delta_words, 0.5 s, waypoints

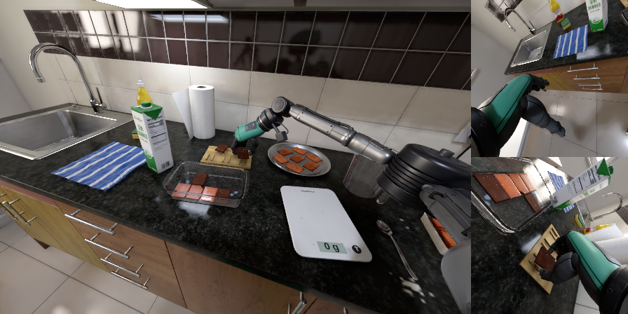R 44 333 538, -2 96 29, -100 -1 -3, 24, tips 15 19 124, 15 72 125, 7 44 67, -10 41 60, -21 40 54. L -494 157 43, 0 100 0, 31 0 -95, 96, tips 15 12 123, 21 -106 124, 4 -106 125, -13 -107 122, -28 -104 102. Base. Head -19 25. Camera 1295, 3 55 84, 100 -5 0

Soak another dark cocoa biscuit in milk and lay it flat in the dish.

R right 133 up 38 near 124 cw 5 close 15t501505499i500495499m500500500r500500500l500500500 L right 0 B500500500
